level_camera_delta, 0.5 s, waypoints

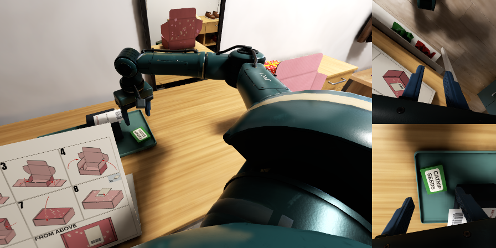R -172 397 479, -9 99 11, -77 0 -63, 70. L -380 375 -62, 0 100 1, -64 1 -76, 33. Base. Head -50 42. Camera 1316, 0 67 74, 100 0 0

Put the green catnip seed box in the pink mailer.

R479588523500500500492 B500500500 E500500
